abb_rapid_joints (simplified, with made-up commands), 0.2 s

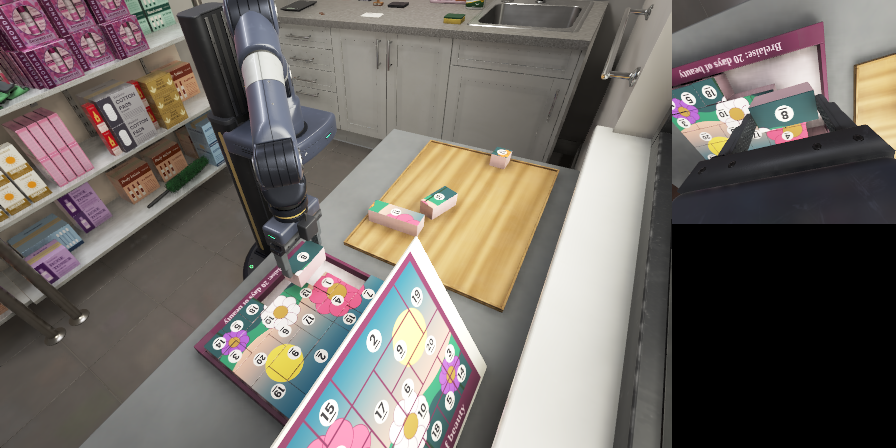R joints 45 56 54 0 70 135, 475 -421 113, 0 1 -100, 0 100 1, 86. Torso joints 556. Base. Camera 845 -746 653, -46 56 -69, 83 56 -10
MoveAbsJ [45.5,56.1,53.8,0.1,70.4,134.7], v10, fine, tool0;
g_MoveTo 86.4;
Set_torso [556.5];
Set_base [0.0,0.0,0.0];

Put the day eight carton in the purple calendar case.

MoveAbsJ [50.5,57.1,52.9,0.2,69.8,131.3], v300, fine, tool0;
g_MoveTo 76.8;
